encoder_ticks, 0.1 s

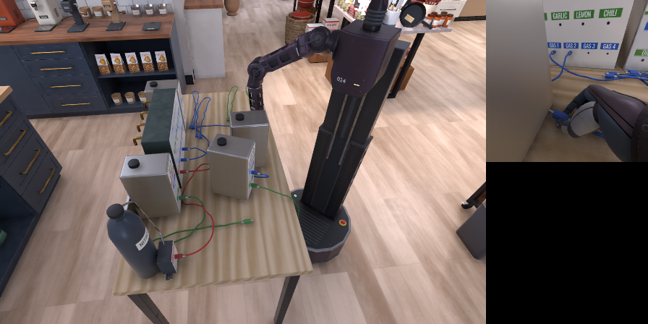R joints 26 60 -119 70 -60 -58 -134, 293 -416 871, 53 39 -76, 63 -78 4, 1, tips 15 31 104, 13 52 105, 6 37 58, -8 34 52, -18 33 47. Torso joints 911. Base. Camera 1104 259 1830, -55 -44 -71, -62 78 0
2340,2730,693,2847,1360,1390,523,1,15,31,104,13,52,105,6,37,58,-8,34,52,-18,33,47,911,0,0,2048

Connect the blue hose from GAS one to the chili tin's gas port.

2343,2758,690,2883,1353,1386,513,0,17,59,89,19,23,91,6,37,57,-9,34,51,-18,33,46,911,0,0,2048
